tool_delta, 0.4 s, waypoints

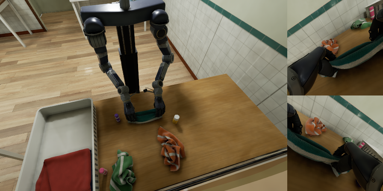R -77 902 447, 25 91 -32, 19 -37 -91, 9, tips 15 38 122, 21 63 125, 4 62 125, -12 60 122, -28 60 109. L 90 901 482, -9 91 -39, -20 37 91, 10, tips 16 -40 122, 20 -65 125, 4 -64 125, -12 -61 122, -28 -61 109. Base. Camera 1733, -1 80 59, 100 1 0

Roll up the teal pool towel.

R500494498483499498491t503523490i500482494m500490497r500496499l500498500 L499506498517500503490t502479490i500517494m500509496r500504499l500501500 B500500500
